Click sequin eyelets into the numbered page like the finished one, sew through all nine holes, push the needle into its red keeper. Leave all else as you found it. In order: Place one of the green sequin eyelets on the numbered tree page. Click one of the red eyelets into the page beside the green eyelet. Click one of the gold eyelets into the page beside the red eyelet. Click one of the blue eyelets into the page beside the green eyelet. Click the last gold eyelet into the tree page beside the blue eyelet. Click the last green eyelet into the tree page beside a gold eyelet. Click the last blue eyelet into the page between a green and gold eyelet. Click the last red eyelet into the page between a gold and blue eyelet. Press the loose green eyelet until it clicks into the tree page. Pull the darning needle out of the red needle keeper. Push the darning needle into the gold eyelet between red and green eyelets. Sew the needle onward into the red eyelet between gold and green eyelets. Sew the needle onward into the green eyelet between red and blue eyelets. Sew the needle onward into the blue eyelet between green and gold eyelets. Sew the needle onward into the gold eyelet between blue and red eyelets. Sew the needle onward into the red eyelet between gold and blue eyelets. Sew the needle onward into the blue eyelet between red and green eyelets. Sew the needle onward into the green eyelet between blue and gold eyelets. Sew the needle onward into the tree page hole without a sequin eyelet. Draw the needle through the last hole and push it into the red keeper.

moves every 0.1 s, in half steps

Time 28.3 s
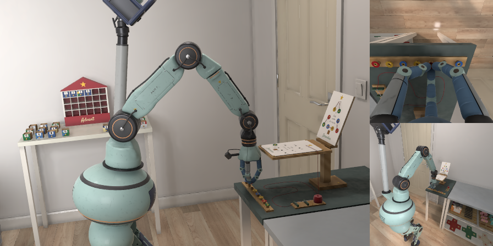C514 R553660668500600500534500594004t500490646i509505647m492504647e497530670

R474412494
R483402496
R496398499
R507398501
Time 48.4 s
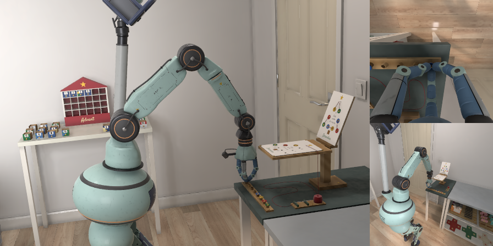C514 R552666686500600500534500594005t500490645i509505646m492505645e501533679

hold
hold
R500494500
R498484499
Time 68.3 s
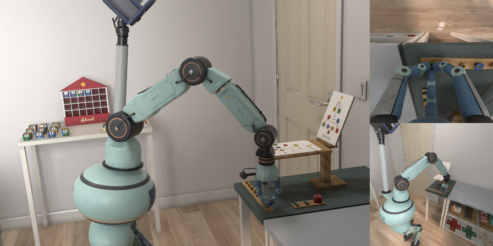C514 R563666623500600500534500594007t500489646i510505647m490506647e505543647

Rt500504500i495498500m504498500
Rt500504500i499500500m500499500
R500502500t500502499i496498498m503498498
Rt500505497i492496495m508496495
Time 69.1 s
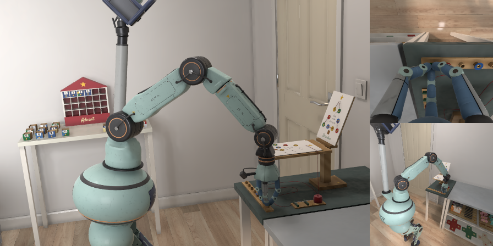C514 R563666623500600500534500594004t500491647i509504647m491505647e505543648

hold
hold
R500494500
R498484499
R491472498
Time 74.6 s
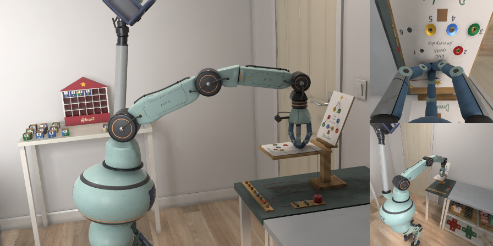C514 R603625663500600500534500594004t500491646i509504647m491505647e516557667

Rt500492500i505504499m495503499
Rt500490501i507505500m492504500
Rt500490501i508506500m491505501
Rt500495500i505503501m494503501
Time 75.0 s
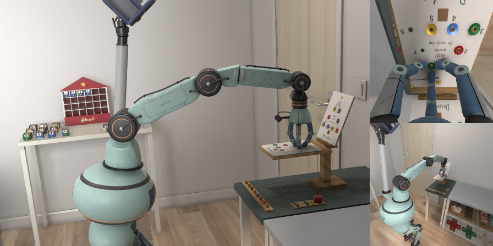C514 R603625663500600500534500594019t500482647i515508646m485509646e516557667

hold
hold
R497490500t500498500i502501500m498501500
R493472499
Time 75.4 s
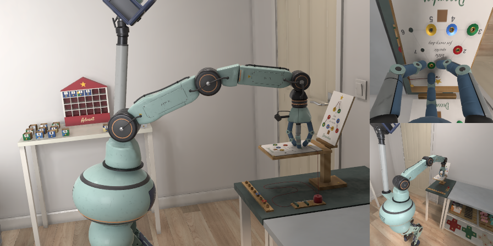C514 R603623663500600500534500594025t500479646i518510647m482510647e516557667

R472470493
R438484484
R410492480
R400494476
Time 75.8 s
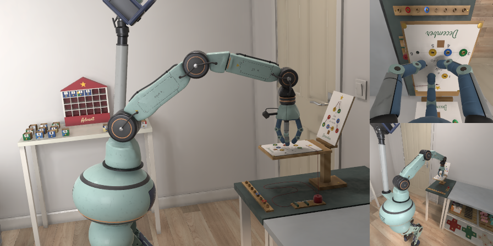C514 R588620659501600500534500594027t500478646i519511647m481511647e506539667

R398496475
R401498478
R401500478
R400506476
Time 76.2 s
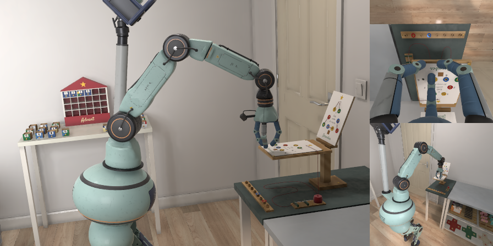C514 R567619654501600500534500594027t500478646i519511647m481511647e489522665

R410522480
R427550481
R449576486
R474590491
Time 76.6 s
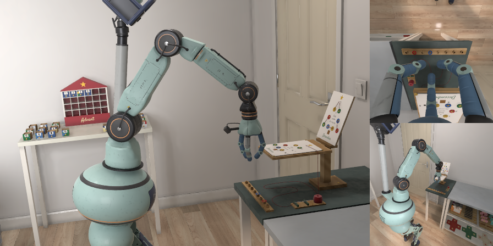C514 R552632650501600500534500594027t500478646i519511647m481511647e482517664

R494596495
R504600498
R513596500
R526586501
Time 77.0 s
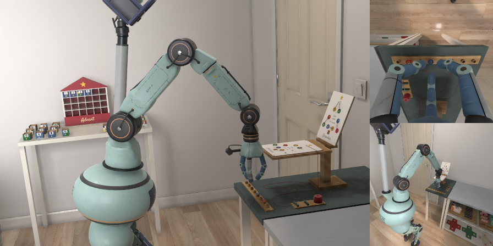C514 R554653649500600500534500594028t500478646i519511647m481511647e493526662

R528570500
R523554501
R513540500
R504528501
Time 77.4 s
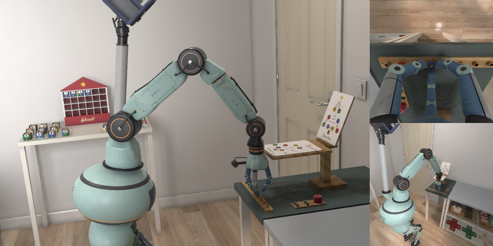C514 R558665650500600500534500594028t500478646i519511647m481511647e502535661

R500518500
hold
R500500500
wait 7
R502500501
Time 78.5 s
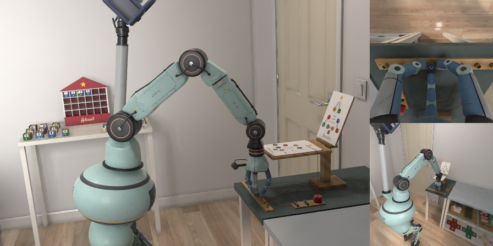C514 R558666650500600500534500594028t500478646i519511647m481511647e503537661

R502502501t500504500i496498500m504497500
R502502501
Rt500504500i496498500m504498500
Rt500504500i495497500m505498500
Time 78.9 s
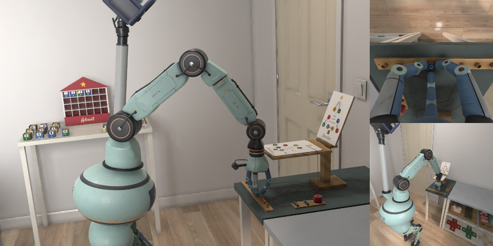C514 R559666650500600500534500594020t500482646i515509647m485509647e503537661

Rt500504500m505498500
Rt500504500i495497500m505497500
Rt500504501i495497500m505497500
Rt500504501i499499500m501499500
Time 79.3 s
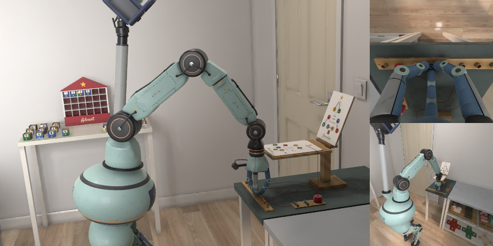C514 R559666650500600500534500594011t500486647i511507647m489507647e503537661

Rt500502498i496498497m504497497
Rt500504496i492496495m508495495
Rm507496496
Rt500506498i492495496m508495496
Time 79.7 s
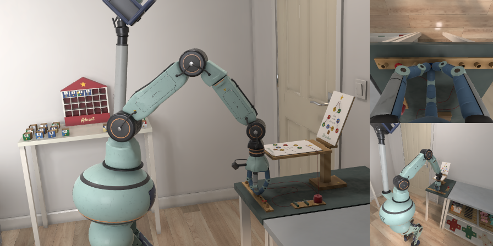C514 R559666650500600500534500594005t500489645i509505646m491505646e503537661

Ri491495496m509495496
Rt500506498i490495495m510495495
Rt500507497i489494494m511494494
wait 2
R500494500
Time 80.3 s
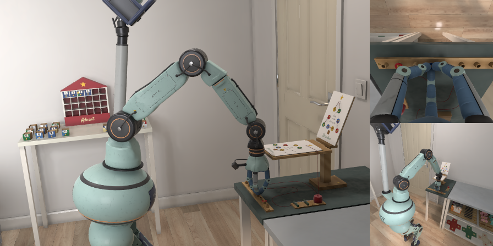C514 R559666650500600500534500594004t500490646i509505646m491505646e503537661

R498484499
R488470498
R478458495
R474436494
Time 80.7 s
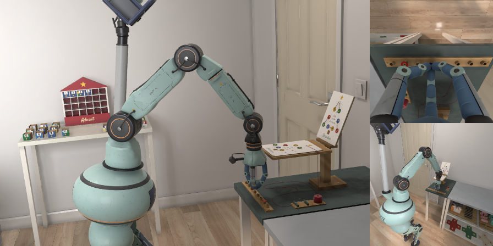C514 R556658649500600500534500594004t500490646i509504646m492504646e499532661

R473414495502498501500
R484400497
R496398499
R507398501
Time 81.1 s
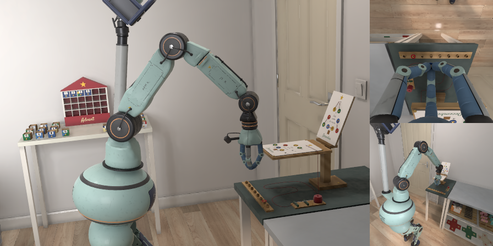C514 R553639649500600500534500594004t500490646i509504646m492504646e486520663

R519402503
R546418507
R575440513
R594472519
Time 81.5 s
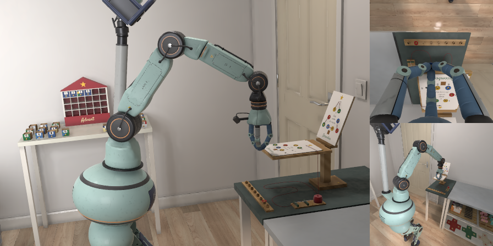C514 R562620650500600500534500594004t500490646i509504646m492504646e485519664

R604494519
R604504519
R601506519
R585508517
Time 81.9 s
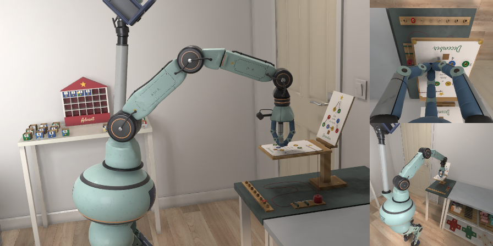C514 R587620655499600500534500594004t500490646i509504646m492504646e501534664

R567512514
R540514508
R520518504
R509512502
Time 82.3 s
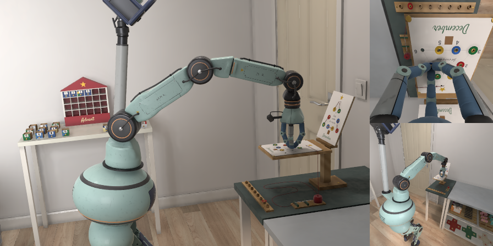C514 R595623657499600500534500594004t500490646i509504646m492504646e509545665

hold
hold
hold
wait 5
R501506498
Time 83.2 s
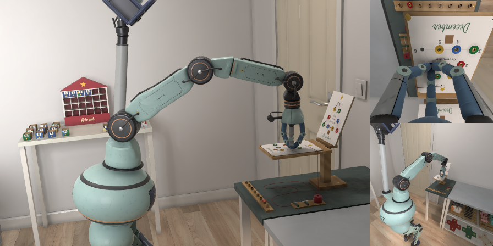C514 R595623657500600500534500594004t500490646i509504646m492504646e509545665

R501514498
R500516500
R500514500
R500518500
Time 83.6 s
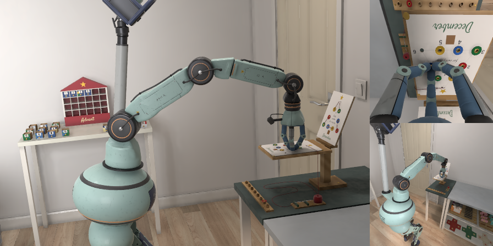C514 R595625657500600500534500594004t500490646i509504646m492504646e510546665

R500526500
R500532500
R500536500
R501536498
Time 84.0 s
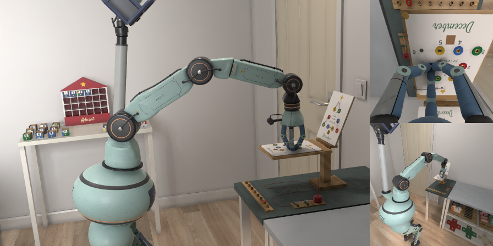C514 R595626657501600500533499594004t500490646i509504646m491504646e510545665

R501534498
R501524498
R501514498
R501504498
